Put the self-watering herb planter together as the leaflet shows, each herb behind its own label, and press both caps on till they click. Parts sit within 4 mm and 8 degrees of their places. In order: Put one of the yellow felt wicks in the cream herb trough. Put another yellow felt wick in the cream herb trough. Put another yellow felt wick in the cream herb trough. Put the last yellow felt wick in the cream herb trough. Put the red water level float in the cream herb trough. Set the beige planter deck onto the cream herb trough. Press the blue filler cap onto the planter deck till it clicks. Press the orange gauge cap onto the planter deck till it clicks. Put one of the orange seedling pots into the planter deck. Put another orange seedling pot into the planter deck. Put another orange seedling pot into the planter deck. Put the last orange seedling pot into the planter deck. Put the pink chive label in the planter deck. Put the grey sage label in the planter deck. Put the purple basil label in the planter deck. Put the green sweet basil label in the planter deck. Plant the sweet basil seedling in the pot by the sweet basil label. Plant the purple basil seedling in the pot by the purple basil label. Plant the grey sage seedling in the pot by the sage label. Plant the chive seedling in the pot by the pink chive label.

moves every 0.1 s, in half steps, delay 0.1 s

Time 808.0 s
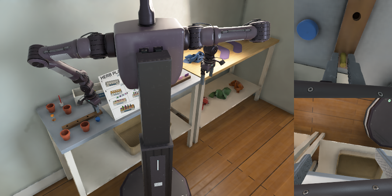C536 R590700564500600500439500421110e630601509 L409741542509599511425500566010e369616495

L501498498
L501498498500500500497
hold
hold
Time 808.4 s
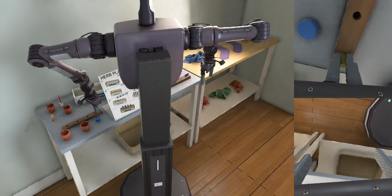C536 R590700564500600500439500421110e630601509 L409741542509599510425500566009e369616495

L498480499
L495460503
L478450522500504500500
L459448543500508500500
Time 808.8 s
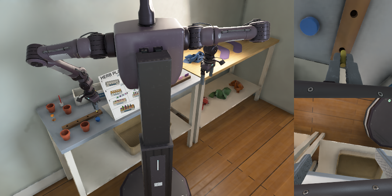C536 R590700564500600500439500421110e630601509 L408735543509599510425500566009e369614493

L449452568500512500500
L451458588500518500500
L490458601500520500500
L531458604500520500500
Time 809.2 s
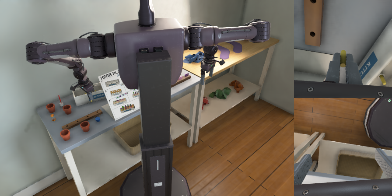C536 R590700564500600500439500421110e630601509 L398725559511599510433500574009e368612495

L557464601500520502500e519508596
L568472601500520502500
L570484600500518500500
L572498600500518500500
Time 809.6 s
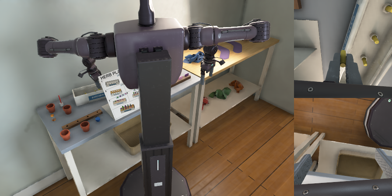C536 R590700564500600500439500421110e629601509 L411718582512599508445500584009e373614515

L569516599500518500500
L566530593500518500500
L553540576502514501500
L541544558502510501500
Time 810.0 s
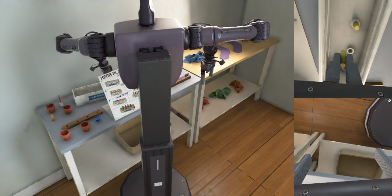C536 R590700564500600500439500421110e630601509 L426723604513599505457501590009e387620537

L522544532
L507538511
L498522499
hold
